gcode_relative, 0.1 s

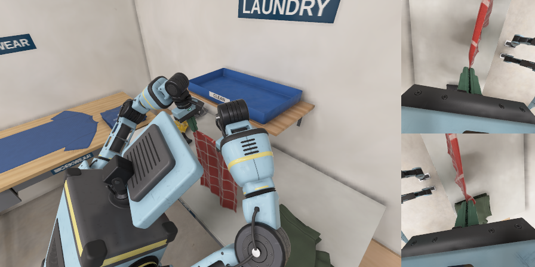R 493 -124 388, 22 11 -97, 98 -1 22, 2. L 495 124 381, 20 -10 -97, -98 -2 -20, 2. Base. Camera 124 -463 860, 46 66 -59, 80 -60 -6

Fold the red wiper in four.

T1 G91 G1 X0.0 Y0.0 Z0.0 A0.0 B0.0 C0.0 S4.2
T2 G91 G1 X0.0 Y0.0 Z0.0 A0.0 B0.0 C0.0 S0.0
M100 (base) 0.1 0.5 0.0
